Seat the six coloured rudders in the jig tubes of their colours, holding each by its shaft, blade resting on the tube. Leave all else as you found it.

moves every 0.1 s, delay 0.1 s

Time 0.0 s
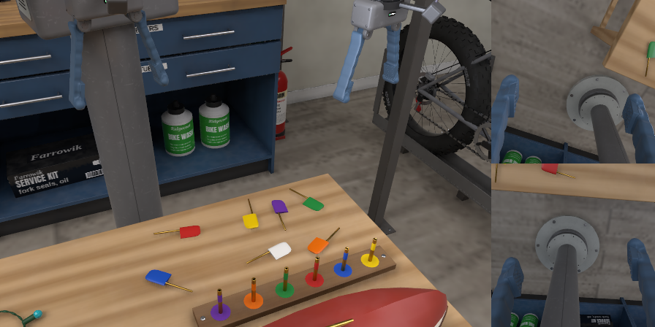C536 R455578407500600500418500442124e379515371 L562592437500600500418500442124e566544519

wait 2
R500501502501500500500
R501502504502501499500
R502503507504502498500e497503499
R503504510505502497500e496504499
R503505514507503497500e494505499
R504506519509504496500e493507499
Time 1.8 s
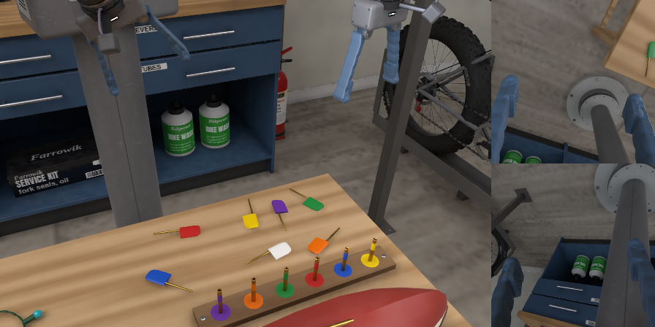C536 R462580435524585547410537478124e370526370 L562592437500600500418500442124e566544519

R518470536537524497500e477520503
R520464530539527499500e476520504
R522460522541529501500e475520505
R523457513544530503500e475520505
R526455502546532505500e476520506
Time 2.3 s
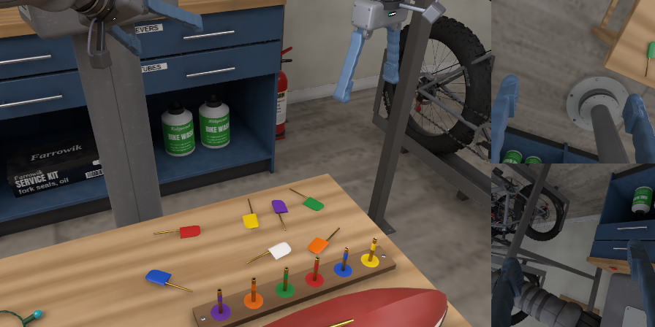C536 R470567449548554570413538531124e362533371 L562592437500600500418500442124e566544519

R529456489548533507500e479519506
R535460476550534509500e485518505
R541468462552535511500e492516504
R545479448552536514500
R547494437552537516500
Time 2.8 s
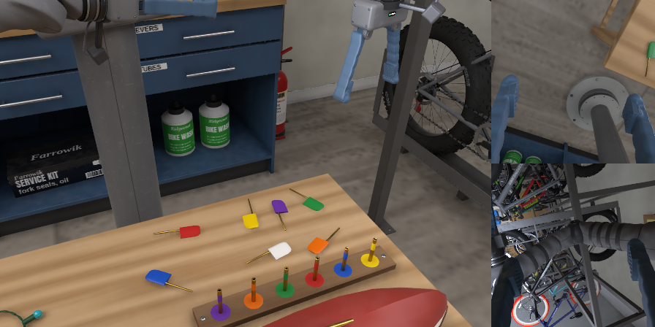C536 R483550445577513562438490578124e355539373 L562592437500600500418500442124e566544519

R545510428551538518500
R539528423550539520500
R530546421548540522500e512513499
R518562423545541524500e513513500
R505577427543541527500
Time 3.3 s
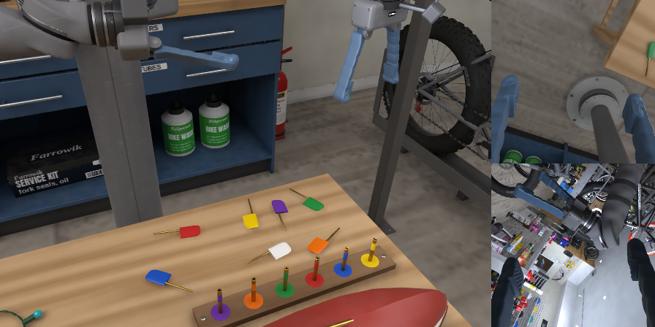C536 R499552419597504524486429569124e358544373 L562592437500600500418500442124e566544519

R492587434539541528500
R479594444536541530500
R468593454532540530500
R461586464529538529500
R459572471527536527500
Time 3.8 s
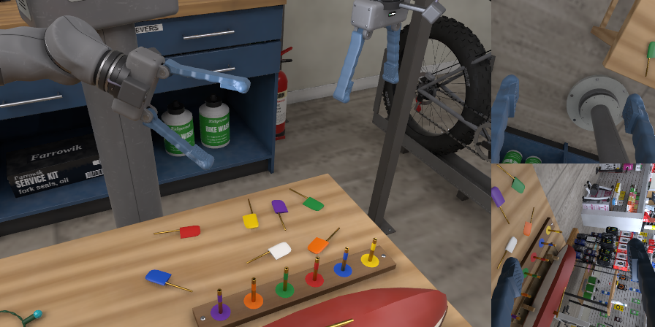C536 R498584391590539480542410509124e363549373 L562592437500600500418500442124e566544519

R462554478526534524500
R468537483524532521500
R474523489523531518500e523494497
R479513494521529515500e523494497
R482507499520527514500e522494498
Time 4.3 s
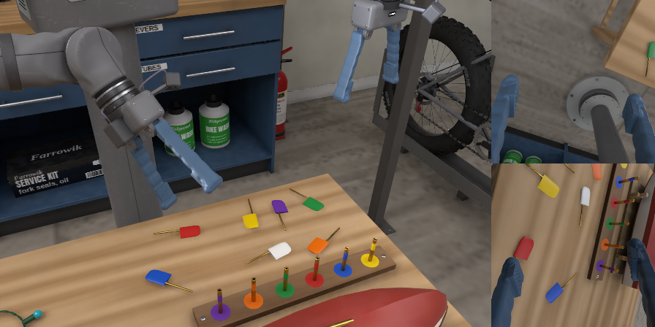C536 R482610380553578467558438447124e370550372 L562592437500600500418500442124e566544519

R483502503519525513500e521493498
R484498507518523512500e519493498
R485495510516521512500e518494499
R487493511515518512500e517494499
R488492513514516511500e517494499
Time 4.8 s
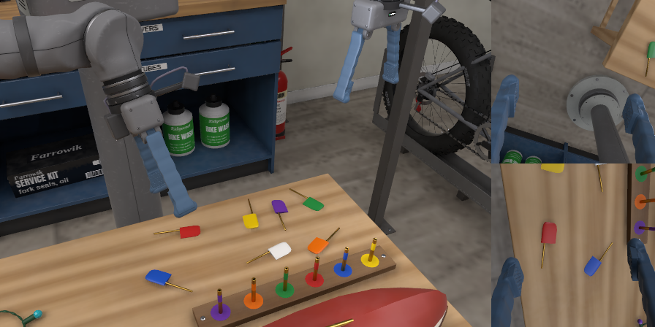C536 R475612381529592475543464417124e377547372 L562592437500600500418500442124e566544519

R489491513512514510500e515494500
R491490514511512509500e513495500
R492489513510510508500e512495500
R493490512509509508500e511496500
R494490511507508507500e510496500
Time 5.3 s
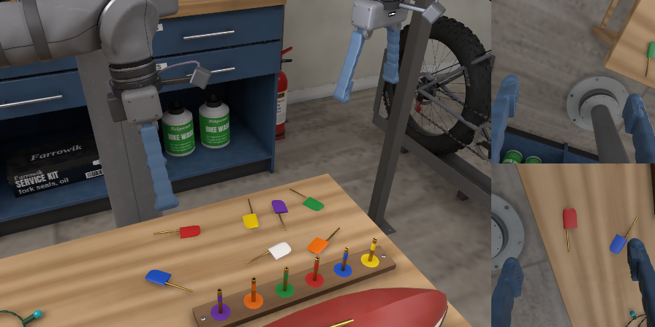C536 R470608387510599490526487404124e383545371 L562592437500600500418500442124e566544519

R495491509506506506500e509497500
R496492507505505505500e506497500
R497493506504504504500e505498500
R498495505503503503500
R499497503
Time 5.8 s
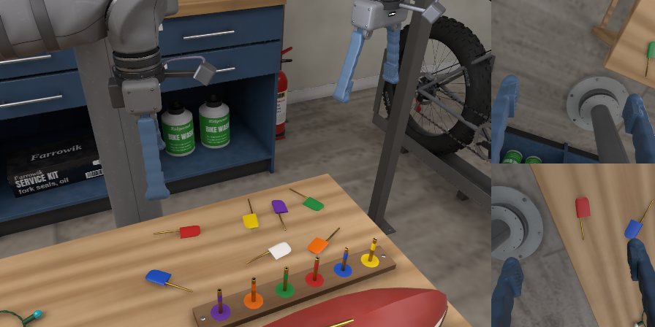C536 R468604390502600498519497402124e386544372 L562592437500600500418500442124e566544519

R499499502
hold
hold
hold
R502509496501500500460
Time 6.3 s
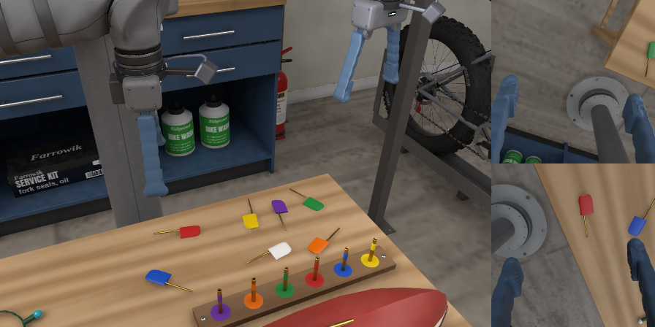C536 R468603391500600499517499401124e387543372 L562592437500600500418500442124e566544519

R503520491501500500460
R505538487500500500460
R506549484
R505548487499500500460
R504538491500500499461
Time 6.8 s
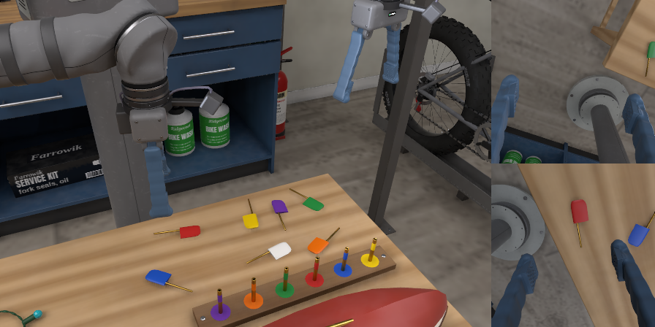C536 R469613388499600500517500401089e387550373 L562592438500600500418500442124e566544519

R502522496
R501511499
hold
R500501500499500500500
hold
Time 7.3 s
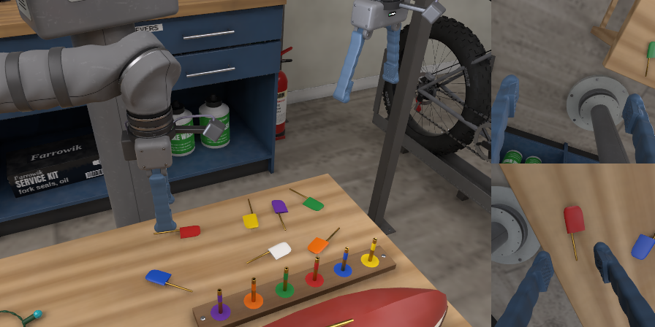C536 R470623386500600501517500401050e387557375 L562592437500600500418500442124e566544519

hold
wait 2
R500504500500500500460
R500508500500500500460e499509503
R500512500500500500460
R500514499
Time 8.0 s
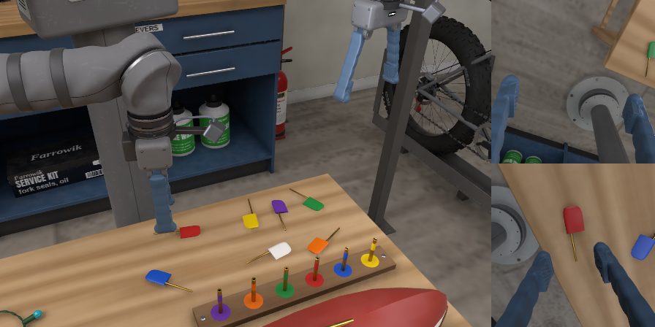C536 R470624386500600500517500401050e387557375 L562592438500600500418500442124e566544519

R499515499500500500472
R499515499
R500515500
R500515500
R500512500
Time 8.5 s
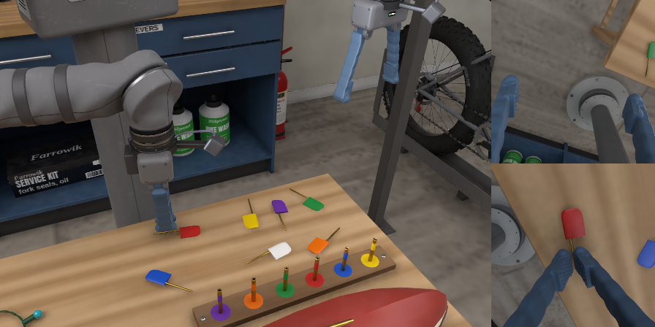C536 R470630385500600500517500401003e387562376 L562592437500600500418500442124e566544519

R500508500
hold
R500502500
hold
hold
R499502505500505500500
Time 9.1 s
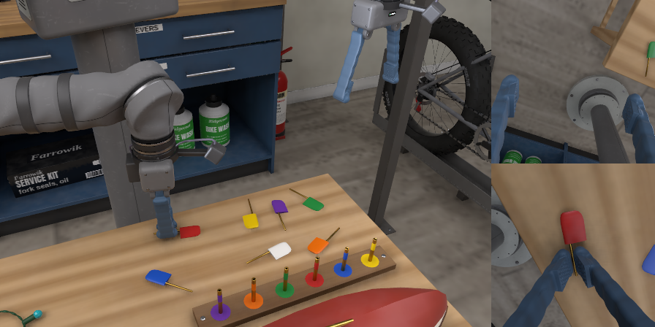C536 R470633385500600500517500401003e387564377 L562592438500600500418500442124e566544519

R499502511500511500500
R499502519500522500500
R501502525501532500500
R503502527501539500500
R506502528501543500500
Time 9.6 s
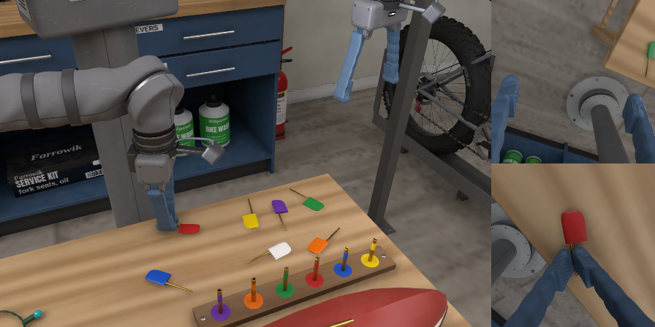C536 R470633390500600499490499400002e387563377 L562592437500600500418500442124e566544519

R510502527501545500500
R512502525501546500500e517499503
R515502521501546500500
R516502518500545500500
R515502514500539500500
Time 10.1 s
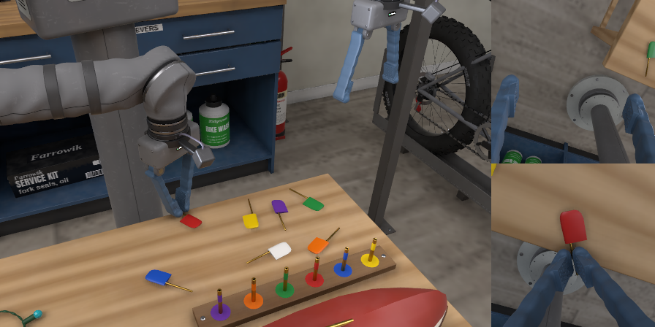C536 R474633400500600500433500426003e393561377 L562592438500600500418500442124e566544519

R513501510500531500510
R509497507501519501500
R504493504504510502500
R500490502513503507500
R497488502522501511500
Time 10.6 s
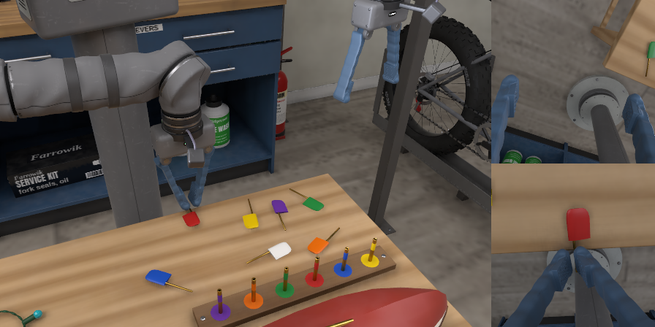C536 R478632403498600502411499453011e399559378 L562592438500600500418500442124e566544519

R497490503529500515500
R497492505533500517500e527501509
R497495505535500518500
R498498505534500518500
R499501504527500514500
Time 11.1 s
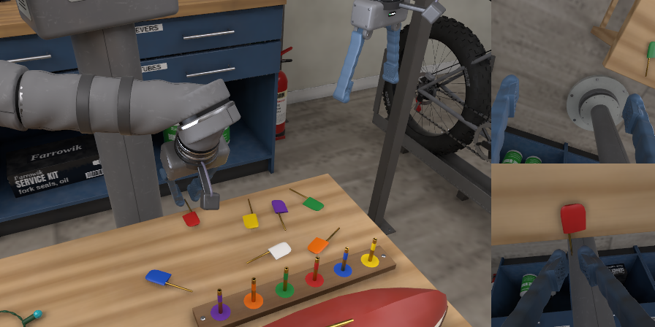C536 R476629405477587543411499454013e407558380 L562592437500600500418500442124e566544519

R500502503519500509500
R500502501510500505500
hold
hold
hold
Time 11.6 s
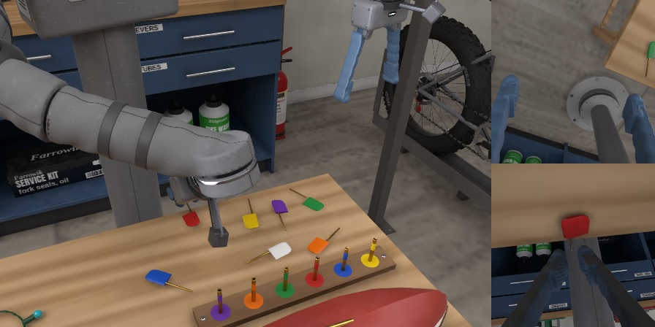C536 R476630406468572561412500453013e419560386 L562592437500600500418500442124e566544519

hold
R500504500500504500500
R500508500500508500500
R500510500500508500500
R500509500
hold
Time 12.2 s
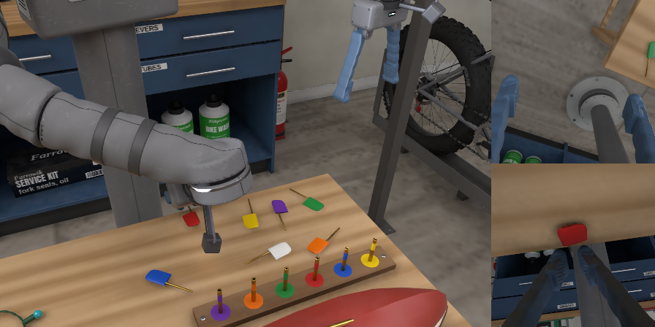C536 R476632406472572563409500459013e417561385 L562592437500600500418500442124e566544519

R500503499
hold
R500501500500500500487
hold
hold
hold
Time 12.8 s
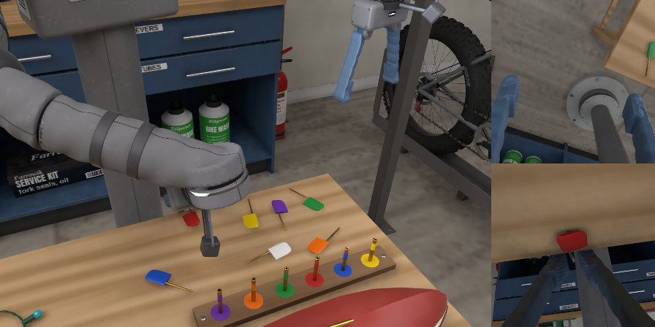C536 R476633405473572563408500460013e417562386 L562592438500600500418500442124e566544519

hold
hold
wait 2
R500496499
R502492497499500500500
R506486489497500498500
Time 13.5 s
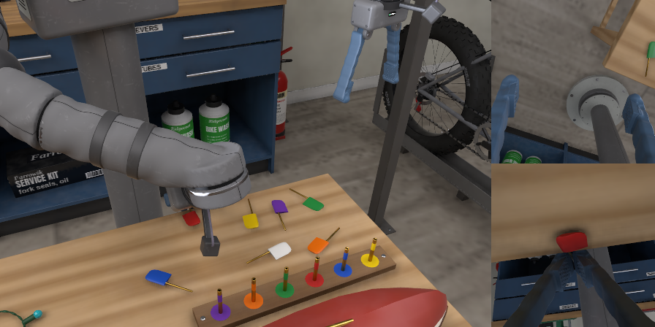C536 R476633405473572563408500460002e417562386 L562592437500600500418500442124e566544519

R512482481492500497500
R521481473483500493500
R529481469474500489500
R537482466468500486500
R541482464466501485500
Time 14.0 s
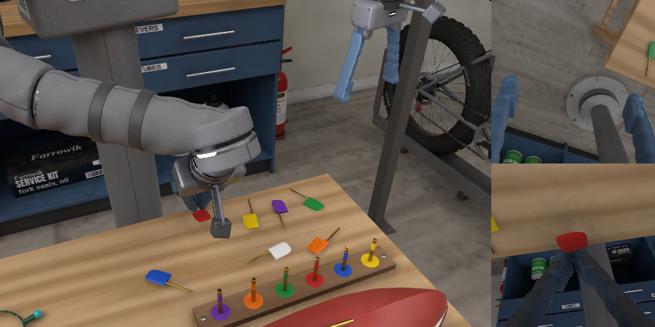C536 R482627398477583551408499460002e417555383 L562592437500600500418500442124e566544519

R544483463466501485500
R546483463467501485500
R548483463467500485500e511488503
R549484463467500485500
R549485463467500485500
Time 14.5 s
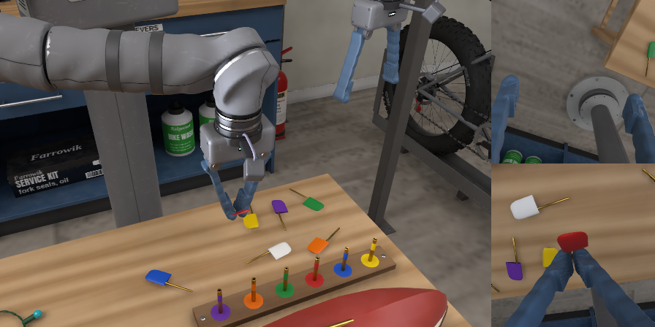C536 R501619381498600502408499462002e419547382 L562592437500600500418500442124e566544519

R548487463466501485500
R547489464465501485500
R545490464465501485500
R540493466467500485500
R534496470470500487500
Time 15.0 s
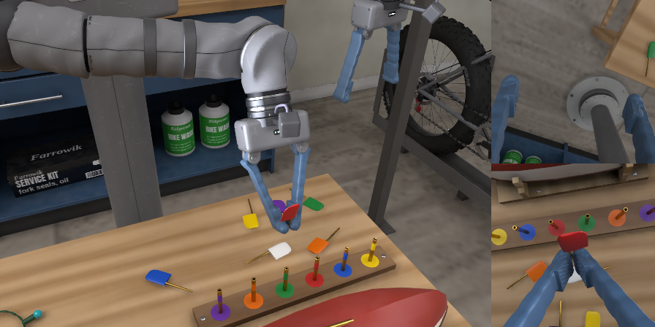C536 R521614365517588455407499463002e427545386 L562592438500600500418500442124e566544519

R525499476478500490500
R517502483487499494500
R508503489
R503503494
R501501497499500500500
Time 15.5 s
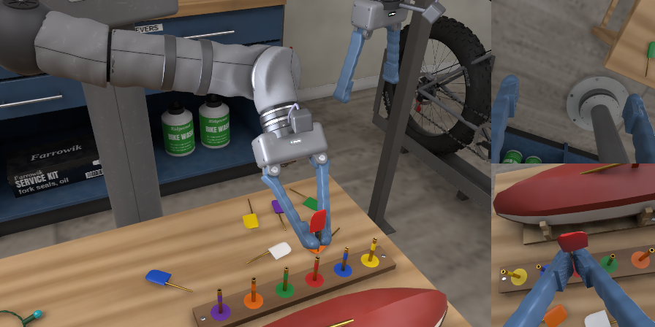C536 R529614357526572436407500463002e432548390 L562592437500600500418500442124e566544519

hold
hold
hold
R499502500501500500500
R499504500
R499506500
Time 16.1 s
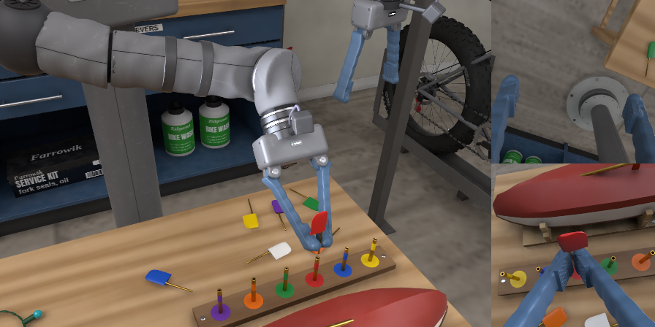C536 R530614356525572436407500463002e432549390 L562592437500600500418500442124e566544519

R500507500
R500508500
R500508500
R500508500
R500507500
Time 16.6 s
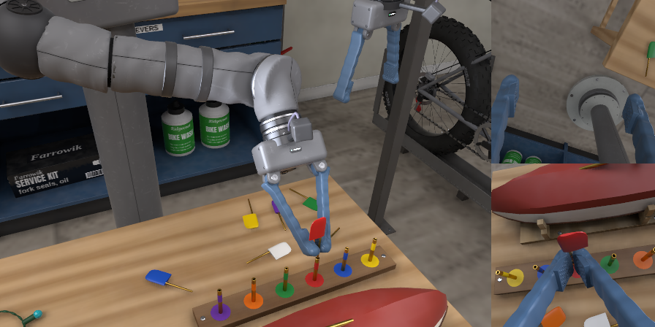C536 R529617356526572436407500463002e432550391 L562592438500600500418500442124e566544519

hold
hold
hold
hold
R500500500501500500510
R500500500501500500507
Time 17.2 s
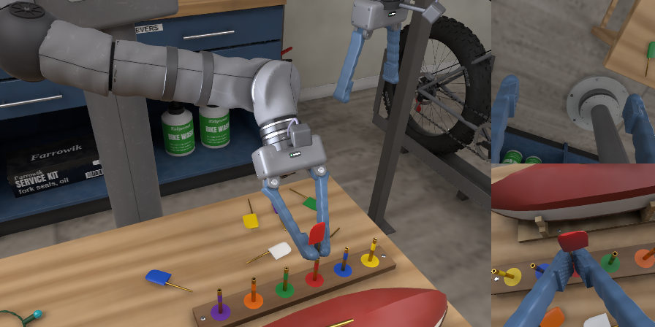C536 R529618356525573436407500463001e432551391 L562592437500600500418500442124e566544519

hold
hold
hold
hold
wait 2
R500501500 L503499506500499500500
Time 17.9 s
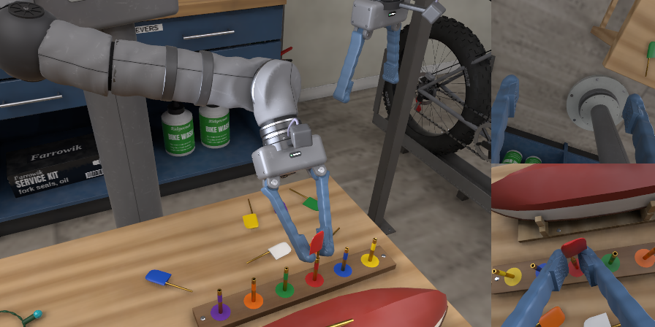C536 R529618356526573437407500463013e432551391 L562592437500600500418500442124e566544519

R500504500 L507497513500497500500
R499511503 L512495523500494500500
R497516508500500500493e501505503 L515493530500492500500
R490515523501501501500e498505500 L517493534500492500500
R482510540505502502500e494502496 L516492535500492500500
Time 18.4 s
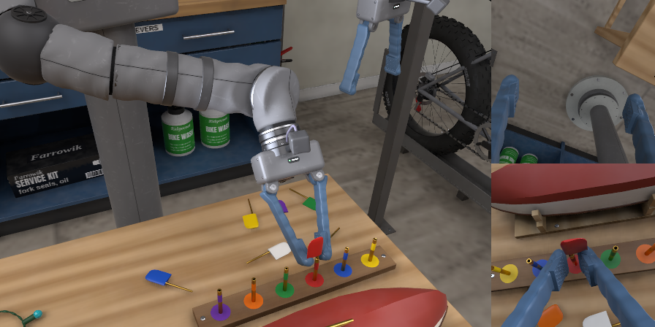C536 R529621357525573437407500463013e432552392 L566591444500600500422500438124e567542526

R473506554514505505500e492500494 L513493531500493500500
R468505560523508508500e492498494 L510495524500494500500
R465505564530509511500e493497494 L506497515
R464506565534509512500e493498494
R465507563537510511500
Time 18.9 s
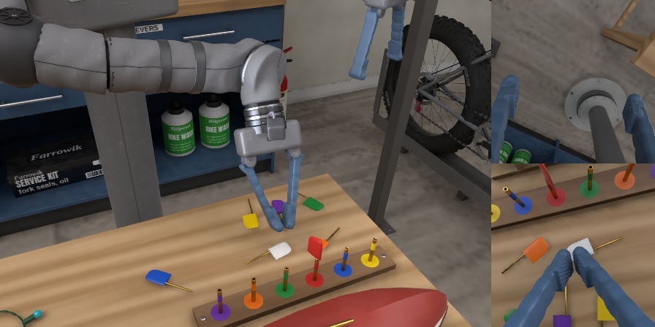C536 R518625380514589456404501471002e429552389 L571588456500600499428500431124e567539537

R468509558538510510500
R475510545532509508500
R483511531523507506500
R491508517513504504500
R496504508507502502500
